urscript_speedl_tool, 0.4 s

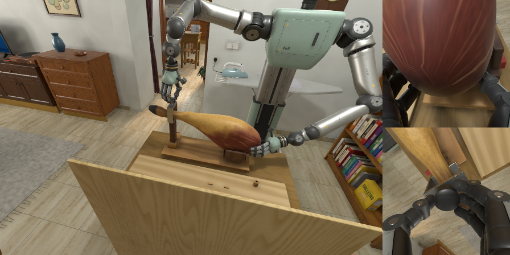R -83 404 803, -2 100 -1, -66 -2 -75, 31, tips 0 -24 145, 23 18 146, 0 25 147, -23 19 145. L 345 633 699, -95 31 -1, 10 33 94, 83, tips 0 52 144, 23 -61 147, 0 -49 147, -23 -28 146. Base. Camera 746, 2 59 81, 100 -4 0

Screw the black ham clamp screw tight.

speedl(in_tool([-0.002, -0.001, 0.001, 0.01, -0.02, 1.09]), a=5) # right
rq_move(222) # right
set_thumb([0.000, -0.015, 0.003]) # right
set_index([0.000, 0.006, 0.001]) # right
set_middle([0.000, 0.005, 0.003]) # right
set_ring([0.000, 0.008, 0.004]) # right
speedl(in_tool([0.000, 0.000, 0.000, 0.00, 0.00, 0.00]), a=5) # left
rq_move(116) # left
set_thumb([0.000, 0.000, 0.000]) # left
set_index([0.000, 0.000, 0.000]) # left
set_middle([0.000, 0.000, 0.000]) # left
set_ring([0.000, 0.000, 0.000]) # left
set_base([0.000, 0.000, 0.000])
